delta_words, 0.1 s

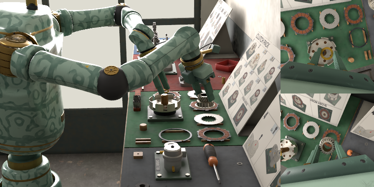R 194 502 1425, 32 92 22, 57 0 -82, 47. L 70 541 1620, 36 92 -16, -43 1 -90, 40. Base. Camera 1499, -1 33 95, 100 3 0

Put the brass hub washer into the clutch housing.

R up 1 close 17 L right 5 down 10 away 15 close 11 B500500500
